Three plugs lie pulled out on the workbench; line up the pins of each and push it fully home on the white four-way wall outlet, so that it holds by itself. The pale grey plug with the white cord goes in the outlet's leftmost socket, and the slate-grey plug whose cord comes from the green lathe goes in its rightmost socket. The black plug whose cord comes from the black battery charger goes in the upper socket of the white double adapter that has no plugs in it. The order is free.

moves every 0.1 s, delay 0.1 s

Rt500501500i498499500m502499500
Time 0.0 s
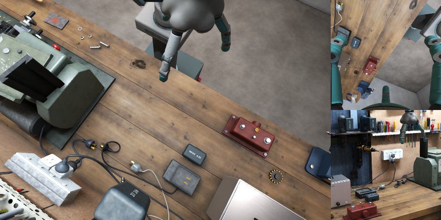C574 R511607324500600500554500584184t500395679i591552679m409552679e507571426

Rt500502500i494497501m506497501
Rt500527508i479488507m521488507
Rt500531508i479488506m521488506
Rt500528507i479488505m521488505
Rt500516502i479488503m521488503
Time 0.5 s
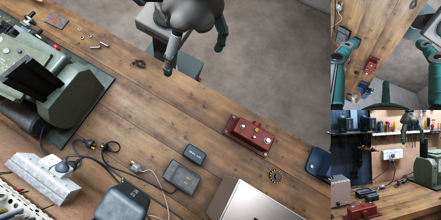C574 R511607324500600500554500584138t500424687i570540685m430540685e507571426

Rt500510500i480488501m520488501
Rt500507499i483490500m517490500
Rt500507498i488493498m512493498
Rt500510498i492495498m508495498
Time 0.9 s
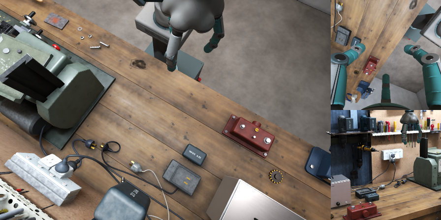C574 R511607324500600500554500584099t500435686i549528686m451528686e507571426

Rt500512496i493496497m507496497
Rt500513496i494496497m506496497
Rt500512495i494497497m506497497
Rt500510496i494497497m506497497
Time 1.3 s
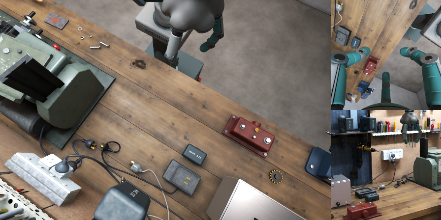C574 R511607324500600500554500584076t500450682i541523682m459523682e507571426

R496508493499505500500i495497497m505497497
R489521482499513501500
R485530476499517501500
R484531474498518501500
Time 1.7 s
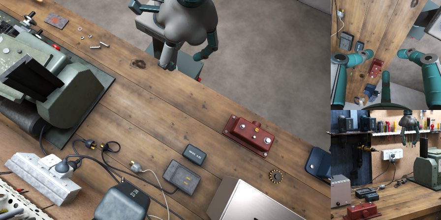C574 R507615318499600499567501575064t500457679i536521679m464521679e507571422

R483531473497518501500
R483532473497518502500
R483532473497519502500
R484533472497519501500
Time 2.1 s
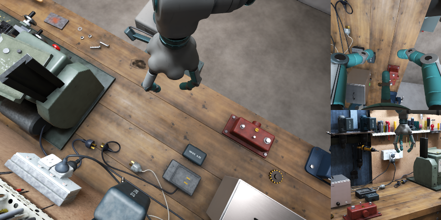C574 R499629305496600496585505552064t500457679i536521679m464521679e507573414

R483534472497518501500
R482533472496518501500
R483534471496518501500
R482534470496518501500
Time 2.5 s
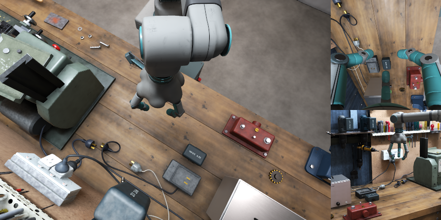C574 R491645292494600493596508526064t500457679i536521679m464521679e506577404

R482535470496518501500
R482536470496518501500
R481536469496518501500
R481537468496518501500
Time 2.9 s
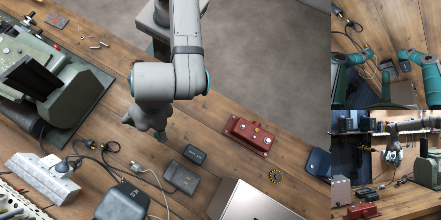C574 R483661279491599491600509497064t500457679i536521679m464521679e505584391

R481537468495518500500
R481537469495517500500
R481537468495517500500
R481538468495517500500
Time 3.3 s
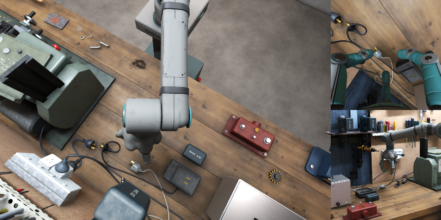C574 R474678264488599488595508470064t500457679i536521679m464521679e503594377

R481537468495517500500
R481536468495517500500
R486527476496512500500
R494511489497505500500
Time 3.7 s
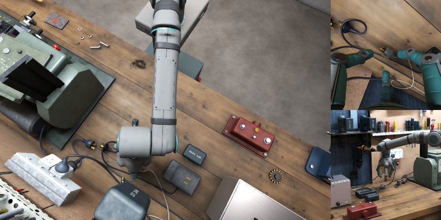C574 R466694252485598486585506448064t500457679i536521679m464521679e500608365

hold
hold
R501500501
hold
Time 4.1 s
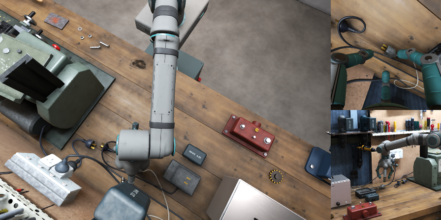C574 R466694251485598485585505447064t500457679i536521679m464521679e500607365

R499503499
R496515497
R493527495500501500500
R493533495
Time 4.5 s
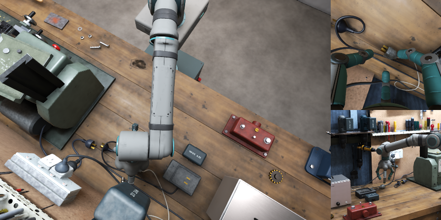C574 R464700250485598485584505446064t500457679i536521679m464521679e499610363

R494531495
R496522496
R498513498
R499507499
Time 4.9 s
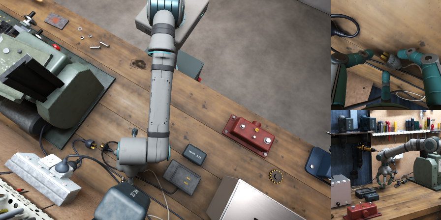C574 R462711248485598485584505446064t500457679i536521679m464521679e498616360

R499504500
R499501500
hold
R500500500
hold
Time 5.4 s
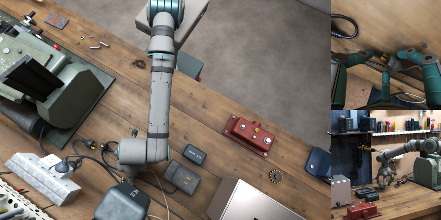C574 R462712248485598485584505446064t500457679i536521679m464521679e498616360

Ri489494500m511494500
hold
Ri489494500m511494500
Ri493496499m508496499
Ri489494497m512494497
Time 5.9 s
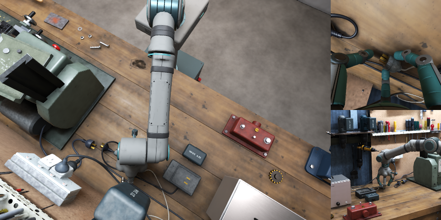C574 R462712248485598485584505446052t500457679i528515681m472515681e498616360

Ri484493495m516493495
Ri482494494m518494494
Ri479496492m521496491
Ri477499491m523499491
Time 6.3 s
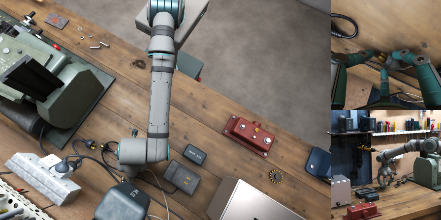C574 R462712248485598485584505446048t500457679i528512681m473511681e498616360

Ri475501491m524502491
hold
hold
R500499502500493500500
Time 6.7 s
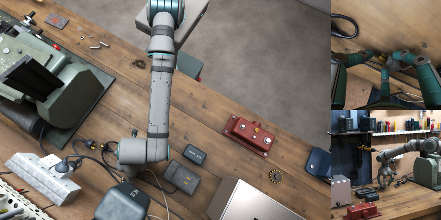C574 R462712248485598485584505446049t500457679i527514681m473513681e498616360

R499498505500486500500i492499496m507500496
R498497506500484500500i492499495m510500495
R498497505500484500500i491499495m512500494
R499498505500484500500i487498494m516498493
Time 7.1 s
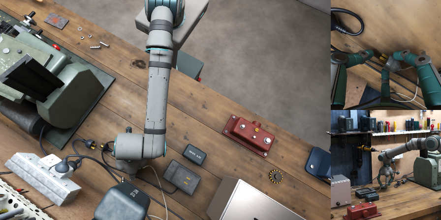C574 R462711250488598482593505464051t500457679i528515680m472515680e497613362

R499499505500485500500i482496492m519497492
R499498505500485500500i478495491m521497492
R499499506500484500500
R499498505500484500500
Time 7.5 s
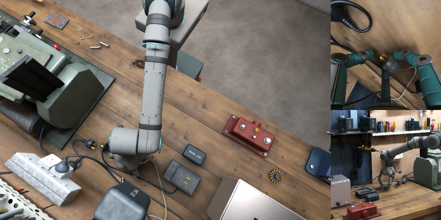C574 R461710252493598479599505491050t500457679i528515680m474514679e495609365

R499499505501485500500i490497498m506498499
R499499505501485500500i486496497m509498499
R500499505500484500500i484496496m512497498
R500500505500484500500i482495494m518497495
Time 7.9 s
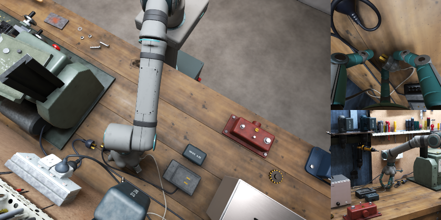C574 R461710255498598479599505515050t500457679i527514681m471514681e494607366

R499500505500485500500i479495491m522497492
R500500505500485499500i479496491m524499491
R500500505500484499500
R500500505500484500500
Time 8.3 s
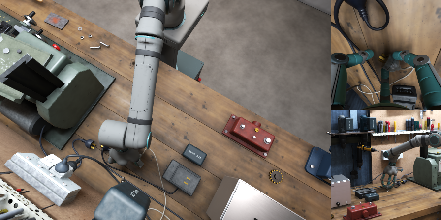C574 R461711257504598479592505539049t500457679i527514681m472514682e492607367

R500500505500485500500
R501501505500485500500i493500496m507500496
R501501505500484500500m508501496
R501502506500484500500i491501495m509502495
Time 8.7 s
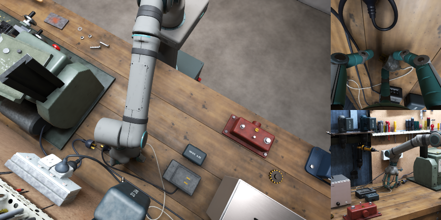C574 R462711259509598480580505560051t500457679i528514680m472514681e491607368

R500503505500485500500i487500494m513502494
R501502503501491500500i483498493m517501493
Ri479496492m521499492
hold
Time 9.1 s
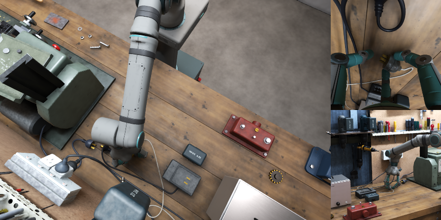C574 R462712261511598482570505571051t500457679i527516679m473516679e490607367

hold
Ri511506500m489506500
Ri509505499m490506499
Ri508505498
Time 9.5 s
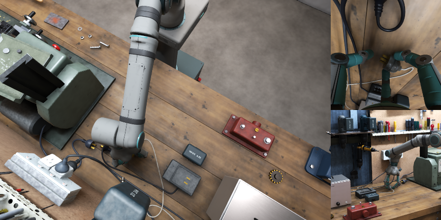C574 R462712261511598482571505571058t500457679i532519679m468519679e490607367

Ri506503499m493504500
Ri502501500m499500500
Ri500500501m501499501
hold
Rm502499500
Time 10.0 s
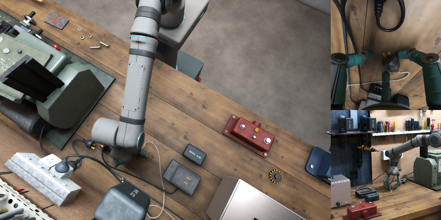C574 R462712261511598482571505571064t500457679i536521679m464521679e490607367

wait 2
R499483503
R499468507499502502500
R505473507499506506500
R514490507500510509500
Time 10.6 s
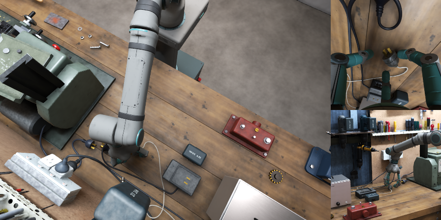C574 R462703262508598481572508569064t500457679i535521679m465520679e493601372

R517495506500512510500
R516494505500512511500
R516495505500511511500
R517496505499511511500
